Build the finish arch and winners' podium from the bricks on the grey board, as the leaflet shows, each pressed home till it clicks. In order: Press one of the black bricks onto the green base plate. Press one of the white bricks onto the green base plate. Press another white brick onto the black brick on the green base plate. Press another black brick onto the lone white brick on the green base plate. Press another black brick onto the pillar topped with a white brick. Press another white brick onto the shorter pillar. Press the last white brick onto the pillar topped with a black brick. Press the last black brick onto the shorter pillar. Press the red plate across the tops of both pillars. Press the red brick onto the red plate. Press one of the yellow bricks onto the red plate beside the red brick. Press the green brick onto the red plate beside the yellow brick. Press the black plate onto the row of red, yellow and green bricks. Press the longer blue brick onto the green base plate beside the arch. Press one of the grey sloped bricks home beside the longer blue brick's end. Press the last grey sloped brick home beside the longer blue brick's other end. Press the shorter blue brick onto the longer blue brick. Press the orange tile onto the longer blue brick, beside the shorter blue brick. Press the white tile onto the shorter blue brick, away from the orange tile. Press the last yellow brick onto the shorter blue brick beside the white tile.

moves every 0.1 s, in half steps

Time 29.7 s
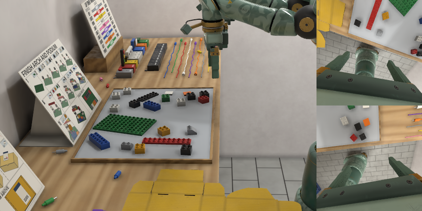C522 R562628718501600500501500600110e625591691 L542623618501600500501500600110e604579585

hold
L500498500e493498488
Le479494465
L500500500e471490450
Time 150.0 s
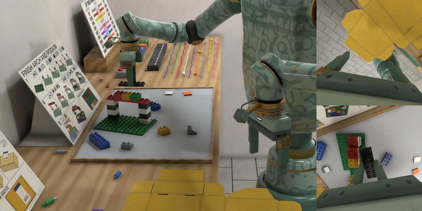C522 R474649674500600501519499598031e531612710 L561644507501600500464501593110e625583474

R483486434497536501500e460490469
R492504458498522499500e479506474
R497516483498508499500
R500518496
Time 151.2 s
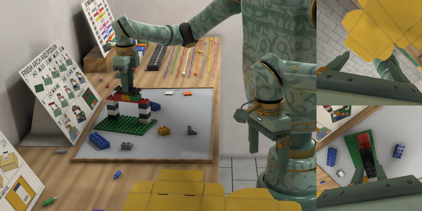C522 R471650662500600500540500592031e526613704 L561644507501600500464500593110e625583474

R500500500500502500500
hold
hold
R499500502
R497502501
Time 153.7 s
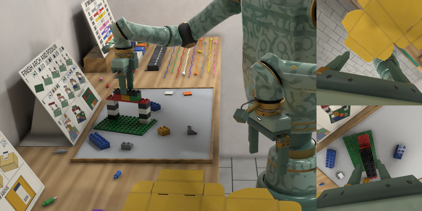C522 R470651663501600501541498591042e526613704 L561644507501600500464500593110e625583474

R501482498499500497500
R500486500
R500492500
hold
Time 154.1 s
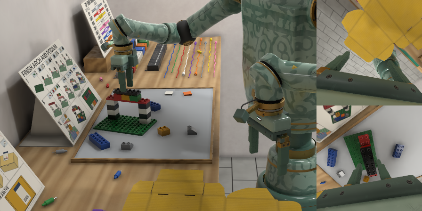C522 R470649662502600501541498591042e524611704 L561644507501600500464500593110e625583474

hold
R500498500500500500470
hold
hold
hold
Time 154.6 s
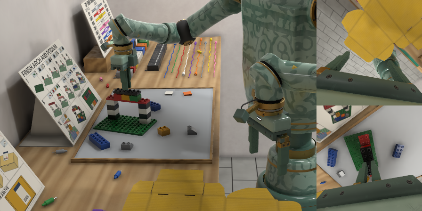C522 R470649662502600501541498591012e524611704 L561644507501600500464500593110e625583474

R502502501e504508495
R502506501
R502514501
R500520500
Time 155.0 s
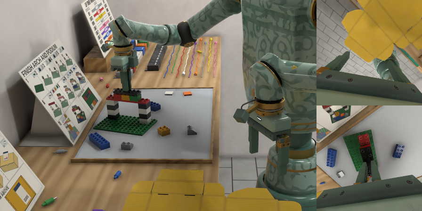C522 R470650662502600501541498591012e525612703 L561644507501600500464500593110e625583474

R500522500
R502532501
R502538501
R502534501
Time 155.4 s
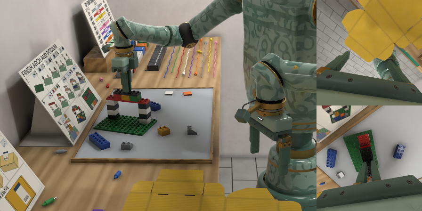C522 R470651662501600501541499591012e525613703 L562644507501600500464500593110e625583474

hold
hold
R502518501
R502502501
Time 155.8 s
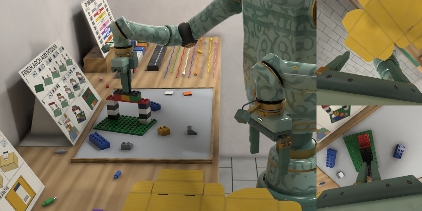C522 R470651662502600501541498591012e525613703 L562644507501600500464500593110e625583474

R502494501e500498500
R501486498500500500536
R495478487499504502500
R485476472499510502500
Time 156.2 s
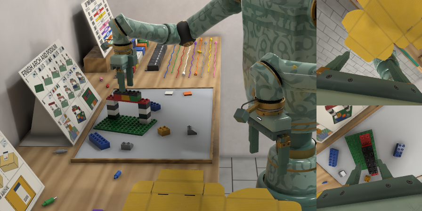C522 R470648660502600501543499590048e524612703 L561643507501600500464500593110e625583474

R471494450500518500500
R461516430500526500500
R457528421499530502500e467522413
R456532418499532502500e473524406
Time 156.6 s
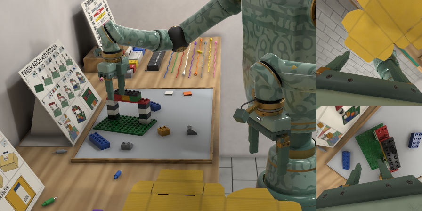C522 R461652645502600500560498580048e516613690 L561644507501600500464500593110e625583474

R457534421499532502500e476514408
R457536421498532504500
R457540423500530504500
R460544427500530504500
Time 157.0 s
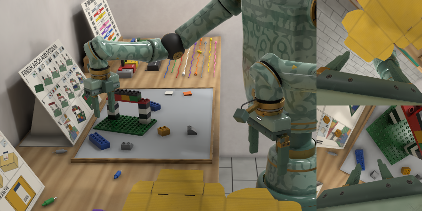C522 R452660628502600500577499563048e511614669 L561643507501600500464501593110e625583474

R467544439500526504500
R476542457498520504500
R486534478499512502500
R495526493
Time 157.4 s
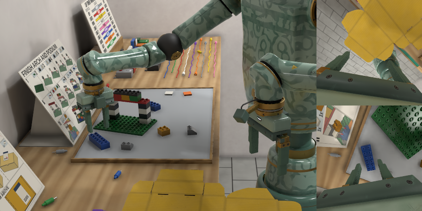C522 R447669620501600500585499553048e509611657 L561644507501600500464500593110e625583474

R499516497
R500510500499500502500
hold
R501502503
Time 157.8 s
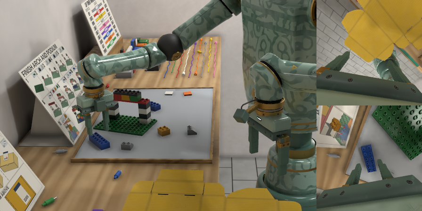C522 R447671620500600500585500553048e509611656 L561644507501600500464500593110e625583474

hold
R500500500
hold
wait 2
R502508501
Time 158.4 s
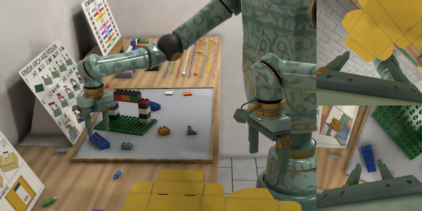C522 R447671620500600500585500553048e509611657 L561644507501600500464500593110e625583474

R501520503500502500500
R499528502
R500528500
R500524500
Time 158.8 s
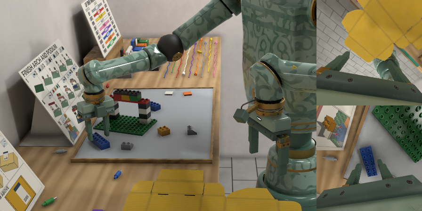C522 R447676621500600500586500552048e509611655 L561644507501600500464500593110e625583474

R500516500
R500508500
R502504501500500500460
R502502501500500500460
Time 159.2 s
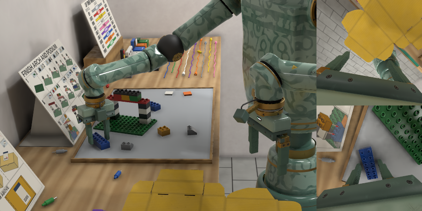C522 R447679621500600500586500552048e509611654 L561644507501600500464500593110e625583474

R500500500500500500460
R500500500500500500490
R502498501499498502490
R508488511499492502490
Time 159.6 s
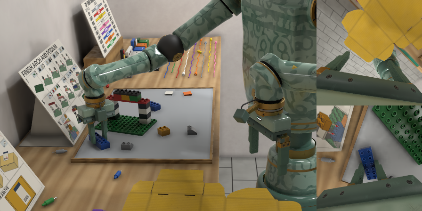C522 R447679621500600500585500552031e510611655 L561644507501600500464500593110e625583474

R516474526500484500500
R531466546501468498500
R542466563501454498500
R549470573501448498500
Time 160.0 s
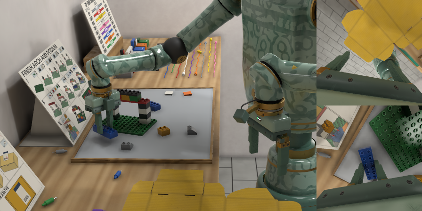C522 R452673628499600500574501567031e514617669 L561644507501600500464500593110e625583474

R549476573501450498500
R541494562501458498500
R529512545501466498500
R517520524501480498500
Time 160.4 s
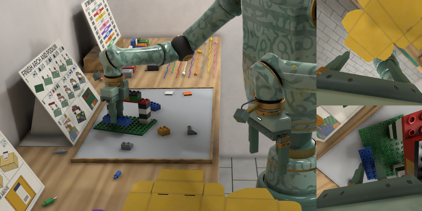C522 R462671643500600500544500590031e521620684 L561644507501600500464500593110e625583474

R506520510500492500500
R501516503
R500510500
hold
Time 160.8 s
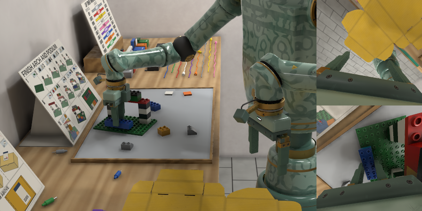C522 R463674644500600500541500591031e522621685 L561644507501600500464500593110e625583474

hold
hold
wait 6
R500502500
R500504500499500497500
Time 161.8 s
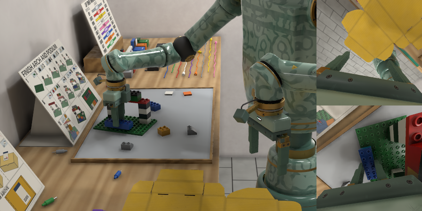C522 R463675644500600500541500591031e522621685 L561644507501600500464500593110e625583474

R500506500
R499506502
R501506503
R502508501
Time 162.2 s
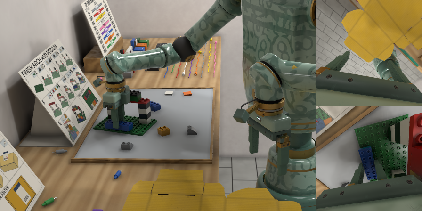C522 R462676644501600499541500591031e522621684 L561644507501600500464500593110e625583474

R502510501
R502514501
hold
hold
hold
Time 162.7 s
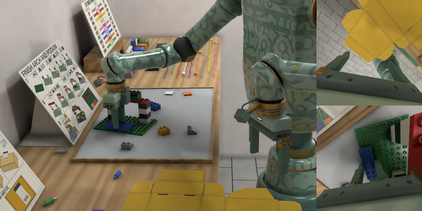C522 R462676644500600499541501591031e522621684 L562644507501600500464500593110e625583474

R502506501
R502502501500500500511
R502500501
R500498500
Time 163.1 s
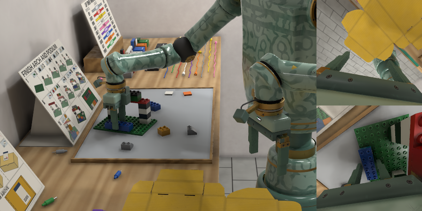C522 R463677644500600499541500591042e522621684 L561644507501600500464500593110e625583474

hold
R500496500
R500488500501500498500
R502478501
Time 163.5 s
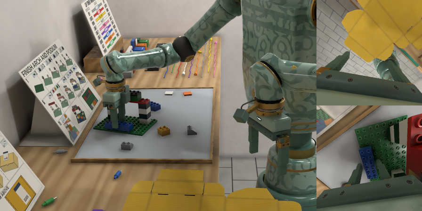C522 R463675644501600500541500591042e522621684 L561644507501600500464500593110e625583474

R502476501501500498500
R499480502503500499500
R498488499
hold
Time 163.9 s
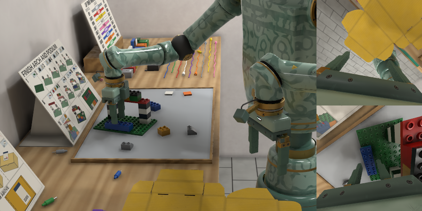C522 R462671644501600501541499591042e520620685 L561644507501600500464500593110e625583474

hold
R502500501500500500470
hold
hold
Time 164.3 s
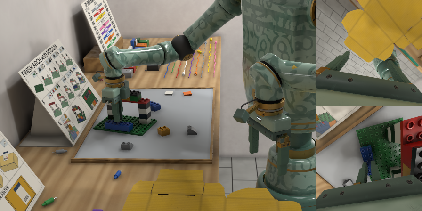C522 R462671644502600501541499591012e520620685 L561644507501600500464500593110e625583474

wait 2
R500506500
R500514500
R502520501
R502522501
